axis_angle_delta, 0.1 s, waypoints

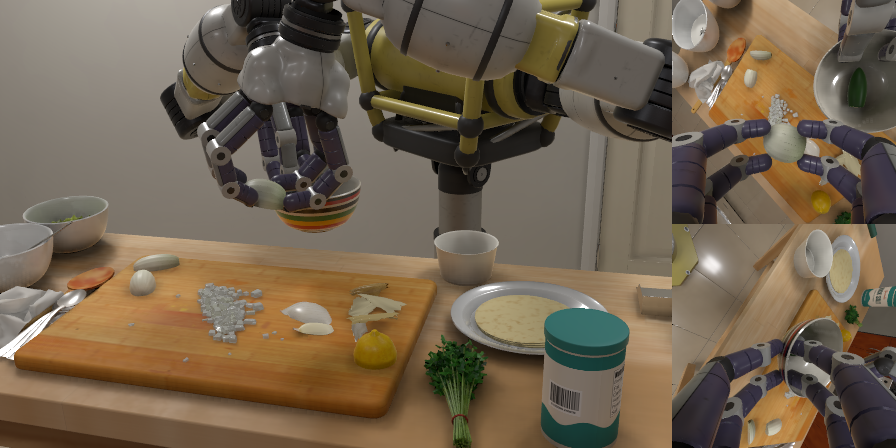R 595 252 144, 13 53 -84, 21 81 55, 2, tips 30 -13 234, 29 15 234, -29 13 234, -29 -14 234. L 746 383 186, 25 -23 -94, -94 19 -29, 37, tips 30 31 209, 29 -32 211, -29 -31 210, -29 34 211. Camera 1262 1350 558, -52 -78 -36, -82 57 -4

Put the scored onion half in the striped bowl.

right position: 0.1 -0.1 0.1; rotation: -0.65 -0.11 0.75 0.2; gripper: 0.1; thumb: -0.1 2.1 -1.0; index: 0.2 -3.0 -1.5; middle: 0.2 -2.4 -1.1; ring: 0.2 2.3 -1.1
left position: -7.7 0.7 0.4; rotation: 0.00 0.99 -0.15 12.8; gripper: 2.3; thumb: 0.0 -0.3 -0.2; index: 0.0 1.0 -0.5; middle: 0.0 0.9 -0.4; ring: 0.0 -1.2 -0.5
